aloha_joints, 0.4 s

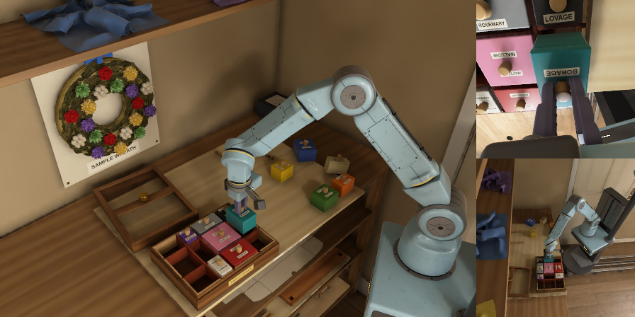R joints 0 37 16 98 -28 55 27, 580 97 136, 0 -1 -100, -33 -94 1, 14. Torso joints 531. Camera 243 956 1015, 29 -74 -60, -93 -37 0
[-0.001, 0.646, 0.273, 1.713, -0.488, 0.952, 0.472, 0.20, 0.531]

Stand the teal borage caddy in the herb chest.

[-0.012, 0.695, 0.257, 1.733, -0.482, 0.871, 0.510, 0.00, 0.531]
